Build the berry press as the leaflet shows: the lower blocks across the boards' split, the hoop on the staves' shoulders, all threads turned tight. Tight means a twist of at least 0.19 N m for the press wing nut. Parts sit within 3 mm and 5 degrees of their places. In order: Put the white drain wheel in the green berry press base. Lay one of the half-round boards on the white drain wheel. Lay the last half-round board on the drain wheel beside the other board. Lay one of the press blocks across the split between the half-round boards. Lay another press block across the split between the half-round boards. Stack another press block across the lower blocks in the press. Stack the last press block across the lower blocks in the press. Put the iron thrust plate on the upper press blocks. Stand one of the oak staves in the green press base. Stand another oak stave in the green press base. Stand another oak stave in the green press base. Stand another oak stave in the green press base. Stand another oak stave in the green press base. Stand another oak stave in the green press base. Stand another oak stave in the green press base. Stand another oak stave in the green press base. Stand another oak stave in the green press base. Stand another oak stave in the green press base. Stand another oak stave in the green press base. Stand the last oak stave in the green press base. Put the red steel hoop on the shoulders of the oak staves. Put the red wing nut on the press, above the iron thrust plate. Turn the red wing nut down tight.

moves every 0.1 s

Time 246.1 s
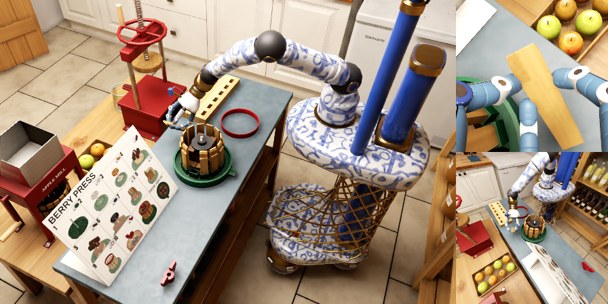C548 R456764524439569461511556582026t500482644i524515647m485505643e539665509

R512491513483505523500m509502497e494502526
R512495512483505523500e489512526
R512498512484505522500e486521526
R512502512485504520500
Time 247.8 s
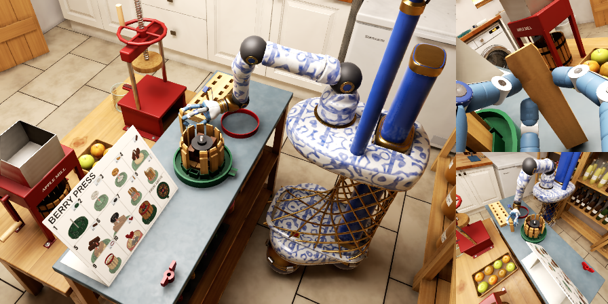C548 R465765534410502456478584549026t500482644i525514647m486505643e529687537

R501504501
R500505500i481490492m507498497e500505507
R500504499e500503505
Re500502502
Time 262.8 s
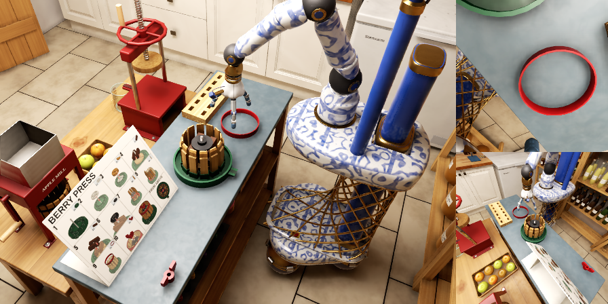C548 R513752532499600499491501600142t500418647i571541647m429541647e571634515

R520531548
R518534545
R515536538
R511535529501500500500
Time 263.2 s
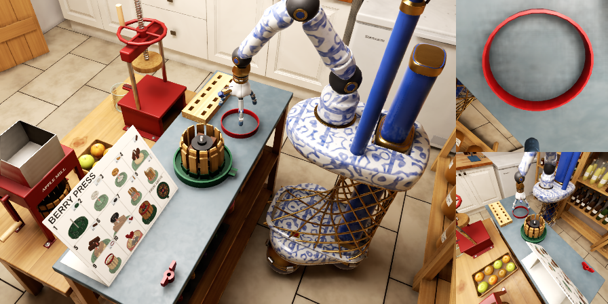C548 R520768551500600499491501600142t500418647i571541647m429541647e562638523

R507531518
R504524509
R502513503
hold
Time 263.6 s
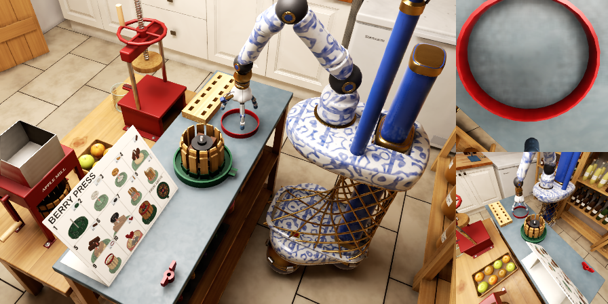C548 R521776554500600500491500600142t500418647i571541647m429541647e555644528

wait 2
Rt500499499i501500499
Rt500494497i505503497m495503497
Rt500485491i514508492m487508492
Rt500478485i520512486m480512486
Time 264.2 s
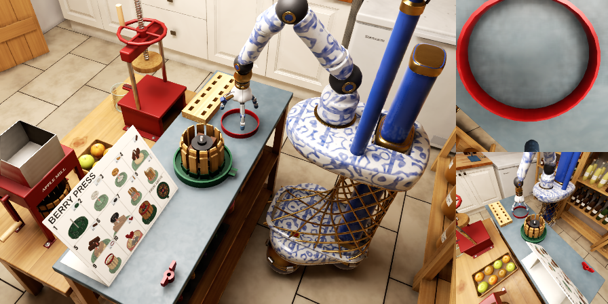C548 R521776554499600500491500600142t500412644i575543644m424543645e555644528

Rt500478483i520512484m480512484
Rt500486488
hold
hold
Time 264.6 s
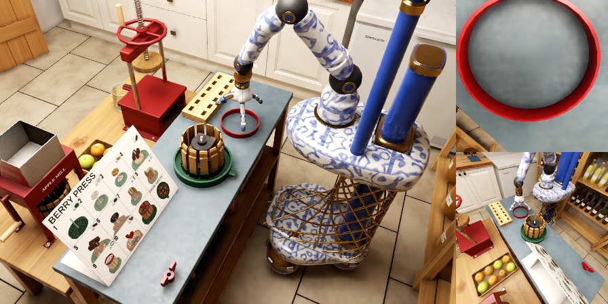C548 R521776554499600500491500600142t500391628i594555630m405555630e555644528

hold
R501509498t500503502i497498502m503498502
R502518496t500509507i491495506m509495506
R501519498t500512509i489493508m511493508
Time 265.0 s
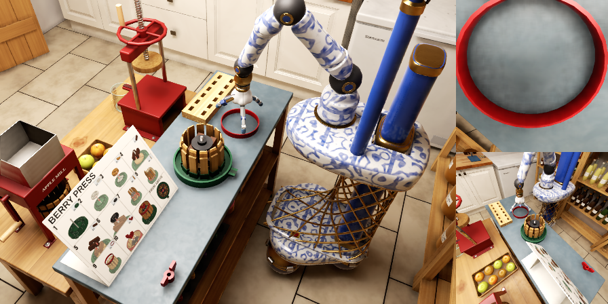C548 R522780553500600500491500600142t500394629i591553632m408553631e553646529

R500515499t500512509i489494508m511494508
R500512500t500511509i490494508m510494508
R500511500t500509507i490494508m510494508
R500509500500500500500t500508506i496498503m504498503
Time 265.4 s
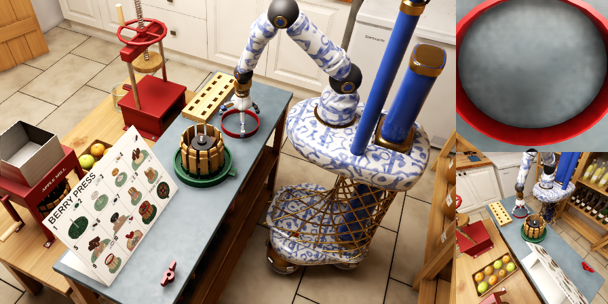C548 R522786553500600500491500600142t500408641i579546641m420546641e549650532

R500508500t500503502i496498503m505497503
R500506500i499500500m501500500
R500504500t500509503i482490508m517490508
Rt500522506i465480510m534480510
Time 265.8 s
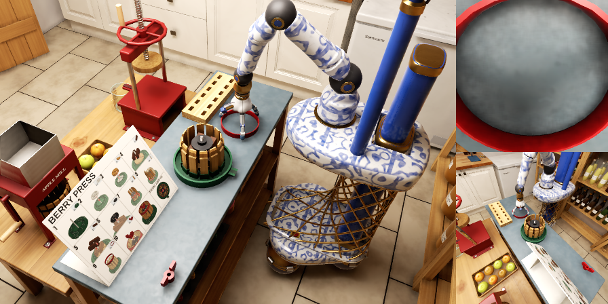C548 R522788553500600500491500600142t500411643i579546641m421545641e548651533

Rt500533507i451472509m549472509
R500502500
Rt500531507
hold
Rm547474508
R500499500t500529507i455475509m544475509
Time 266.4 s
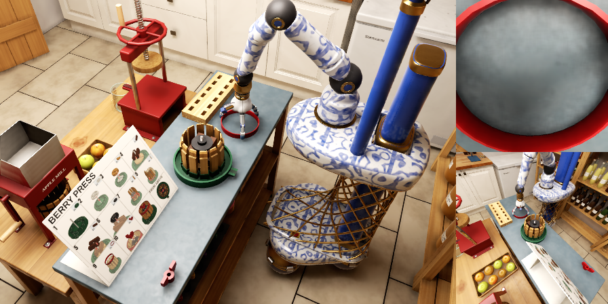C548 R522788553499600500491500600142t500413643i578545642m423544642e548651532

R498483497t500526507i458477509m541477509
R494464493t500524507i462479510m538479510
R488450485500498500500t500522507i465481510m535481510
R482443478500495500500t500520506i467482509m532482509
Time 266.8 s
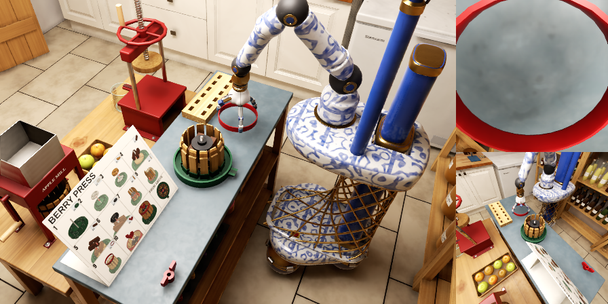C548 R518772549500600500489500599142t500412643i578545642m423544642e555644525

R478441475500491499500t500519506i469483509m531484509
R477443474500488499500t500518506i470484509m530485509
R475448471500486500500t500520506i468483509m532484509
R472453466500484500500t500523507i464481509m536481509
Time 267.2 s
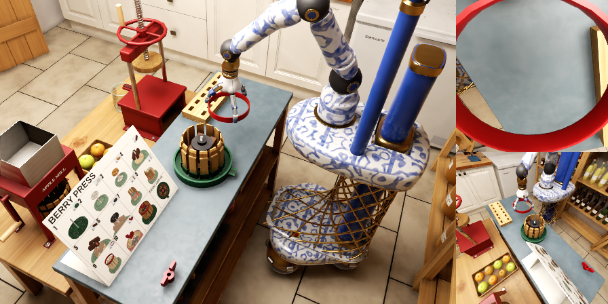C548 R508748536500600500470500595142t500412642i578544642m423544642e568635517

R470465458500484500500t500525507i461480509m539480509
R468479451500484500500t500528508i457478509m542478509
R467492446500485500500t500529508i456477509m543477509
R469500445499486500500
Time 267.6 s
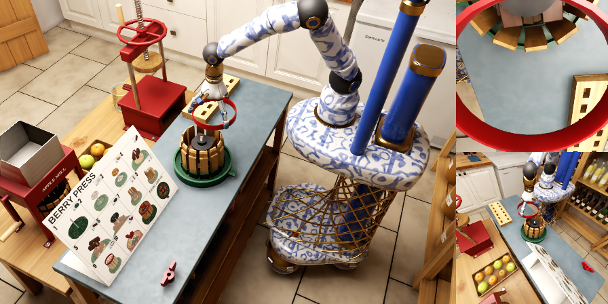C548 R494741514501600501448499585142t500412643i577544642m423544642e566637511

R473506450499488500500i457477509m543478509
R477508457499491501500t500527507i458478509m541479509
R483508468499495501500t500526507i460479509m540479509
R489507480t500525507i462480509m538480509
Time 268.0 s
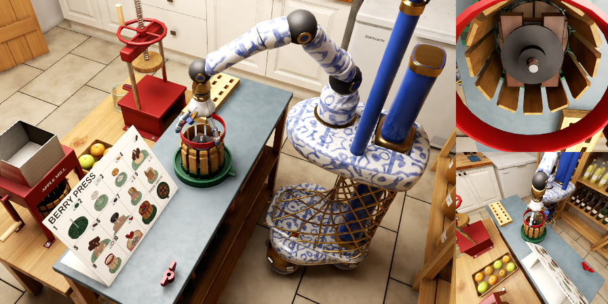C548 R486745497501600500438500579142t500413643i577545642m423544642e559645503

R495504491t500524507i463480510m537481510
Rt500523507i464481510m536481510
Rt500522507m535482510
Ri465482509m534482509
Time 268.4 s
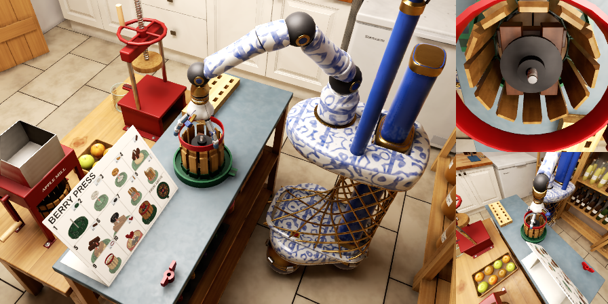C548 R485746496501600500439500579142t500412643i578545642m423544642e557647502

R500500501500499500500t500520506i467483509m533483509
R500504501501500500500m532484509
R501509500502500501500m533483509
R501512500502500501500t500523507i463481510m537481509
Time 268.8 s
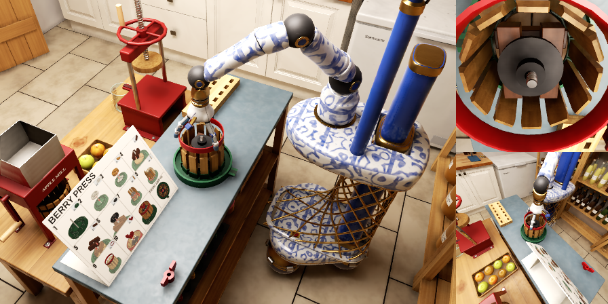C548 R485749496500600502438498579142t500413643i578545642m423544642e557647501

R501511500t500525507i461480509m538480509
R500510500m539480509
R501508500m538480509e497505495
R501508500m539481509
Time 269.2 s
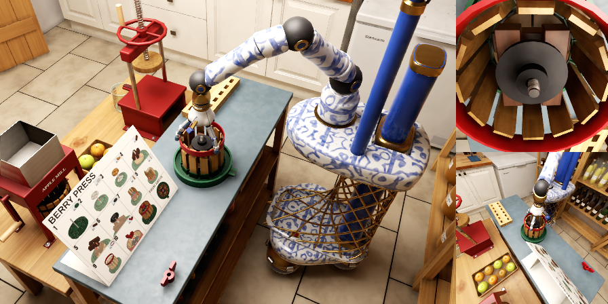C548 R485753496499600502439498579142t500413643i577545642m423545642e556649500

R499510500i461479509m540480509
R501510500
R501509500t500526507i459479509
R500509500
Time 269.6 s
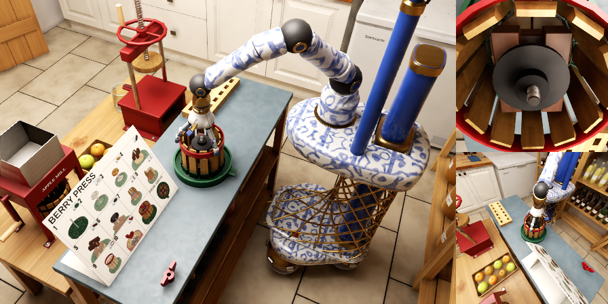C548 R485756496499600503438497579142t500413643i578545642m423545642e555650499

R500510500
R501511500
R501512500
R501512500i461477510m539477509
hold
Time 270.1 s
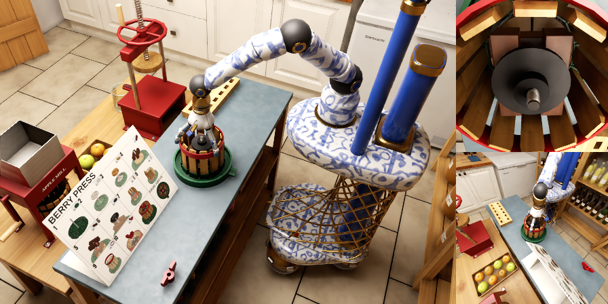C548 R485756496499600501438498579142t500413642i578545641m423544642e554651499

Rt500527507i459476510m540476509
hold
R501512500t500520506i469483509m530483509
Rt500507503i490494505m510494505
R501510500t500499500i501500500m500501500
R501508500t500499500i501500500m499500500
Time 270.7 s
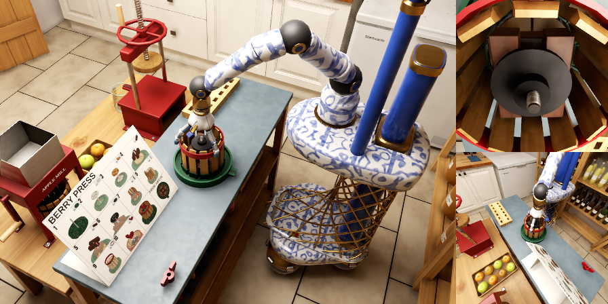C548 R485758496499600502438498579142t500411642i581546640m421547641e554651499

R501504500t500498499i500500499m499500500
R501499500t500499498i500500499m500500499
R501498501t500494495i503502497m497501497
R500497501t500492495i505504496m495502495
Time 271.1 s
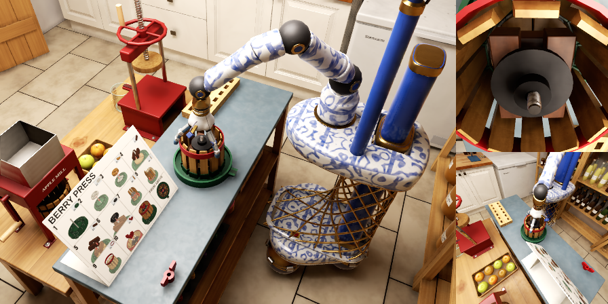C548 R485757496500600502438498579142t500407638i583547638m419547639e554651499

R500497500t500494497i505504496
R500498500i502502498m497501498
Ri499500501
hold
Ri499499501
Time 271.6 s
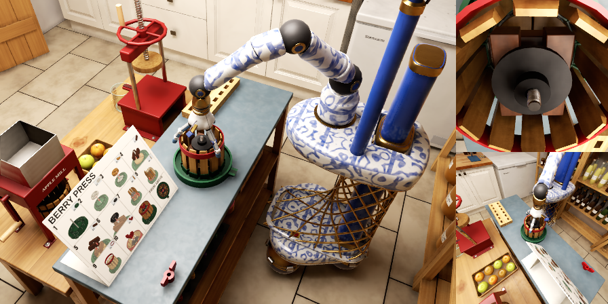C548 R485757496500600502438498579142t500402636i585550636m415549636e554651499

R500498500t500503502i497498502m502499501
R500487500t500508506i493495506m506497506
R500474500t500511508i489494508m509495508
R501465500t500511507i490494507m509495507
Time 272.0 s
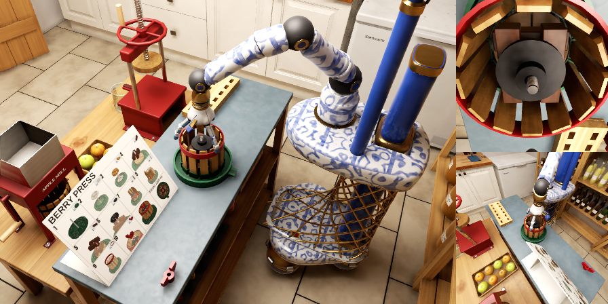C548 R485749496500600502438498579142t500411643i578545642m420546641e557648500

R501463500t500511505i489494506m512493507
R500476500t500509503i490494504m512493505
Ri492495502m510494503
Rt500504501i491495501m509495501
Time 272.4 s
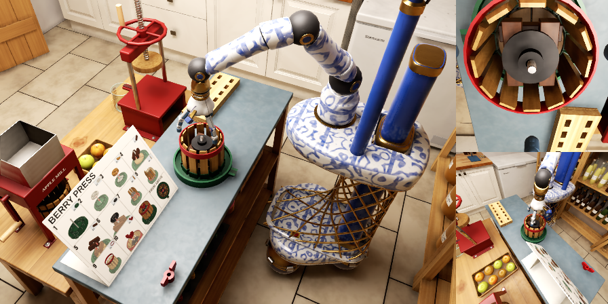C548 R485741496500600502438498579138t500421647i566538647m434538647e560645501

Rt500504500i490494500m510494500
Rt500506500i490494500m510495500
Rt500509500i490495500m509495500 B500501500
Rt500509500i490494500m510495500 B500505500
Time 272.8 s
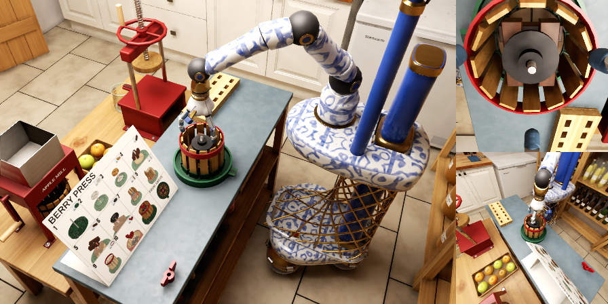C548 R485741496500600502438498579115t500430647i554531647m445532647e560645501

Rt500509500i490494500m510494500 B500513500
R500500499t500508500i490494500m509494500 B500520500
Rt500508500i490494500m510494500 B500527500
Rt500508500i490494500m510494500 B499532500
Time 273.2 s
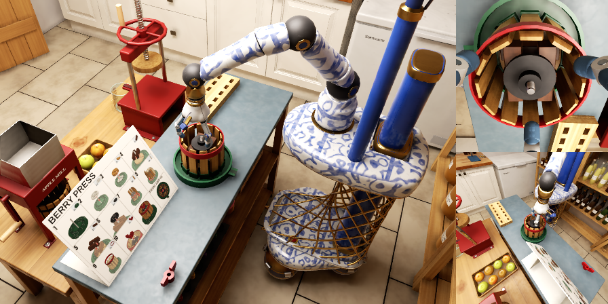C548 R481741487500600502438498579090t500440647i542524647m456525647e556645494

Rt500509500i490494500m510494500 B499537500
Rt500510500i490494500m510494500 B500541501
Rt500510500i491495500m510494500 B500544501
Rt500509500i495497500m505497500 B500545500
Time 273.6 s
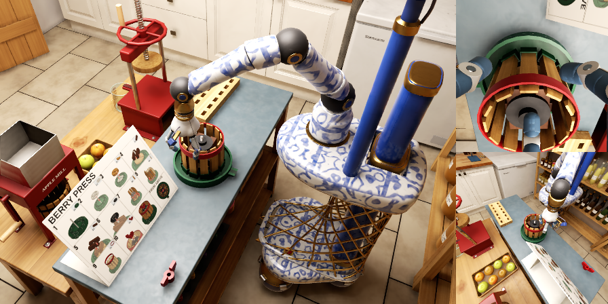C548 R473741469500600502438498579065t500452647i531518647m468518647e549645478

Rt500512500i496498500m505497500 B499545500
Rt500512500 B499544500
Rt500503499i495498499m505498499 B500541500
Rt500510497i486492495m515492495 B500538500
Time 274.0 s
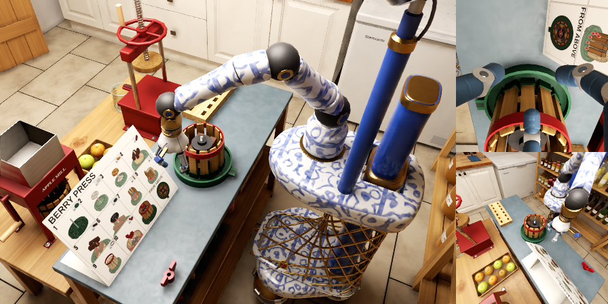C548 R465741452500600502438498579051t500462647i527516646m472516647e541645460

Rt500502499i499499499m501500499 B500533500
Rt500510498i493495497m508495497 B500528500
Rt500500501i507504502m492504502 B500521500
B499514500
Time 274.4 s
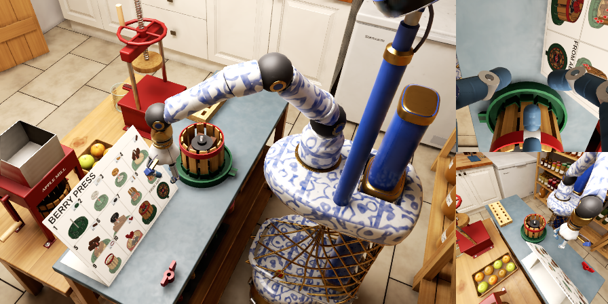C548 R461741442500600503438498579041t500469646i524513645m477513645e535645449

Rm493504502 B499507500
hold
hold
R501502492499498500500
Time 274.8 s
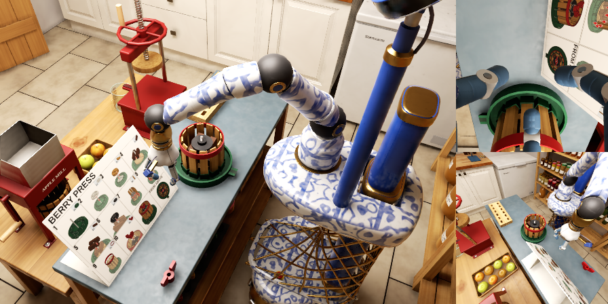C548 R460741441500600502438498578049t500467646i528516646m472516646e535645447

R502505481499496500500
R501512467499493500500
R500518457499489500500
R499523450499485500500
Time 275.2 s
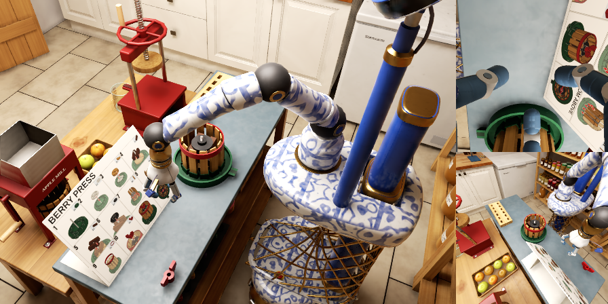C548 R461747425500600501428499569049t500467646i528516646m472516646e534648442

R500525448499484500500
R500526448499484500500
R500526449499484500500
R502527449500484500500
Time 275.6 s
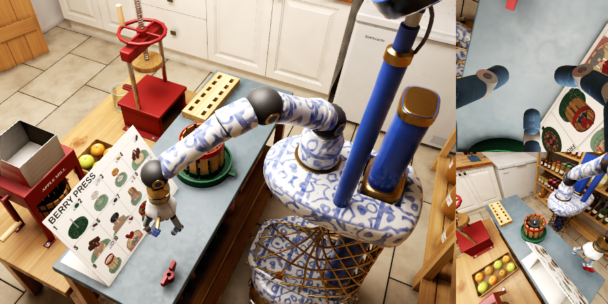C548 R462759402501600500413500550049t500467646i528516646m472516646e529659433

R504526450500486501500
R505525453499490501500
R506524459499494501500
R505522471
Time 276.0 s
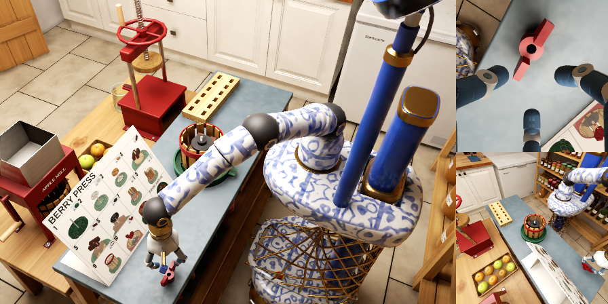C548 R465770383500600501407500538049t500467646i528516646m472516646e527672423

R505519482
R503511492
hold
R500500501
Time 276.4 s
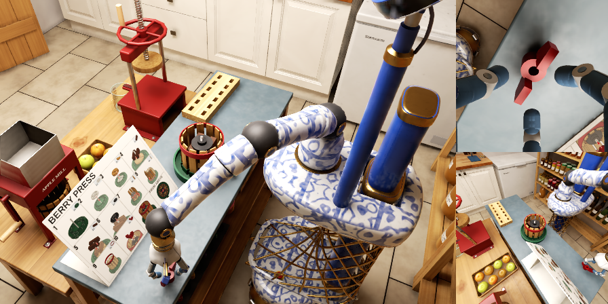C548 R465774380500600500407500538049t500467646i528516646m472516646e527676420

hold
R500503501t500502500i498499500m502499500
R499517501t500508500i494496500m507496500
R498531501500500499500t500511500i490494500m510494500
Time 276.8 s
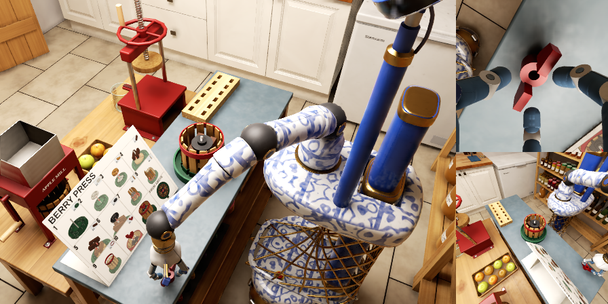C548 R465779380500600500407500538041t500472646i525514646m475514646e526678420

R498529501t500511500i490494500m510494500
R499520501t500502499i497498499m503498499
R500509501t500502498i496497497m504497497
Rt500506496i492495495m507495495
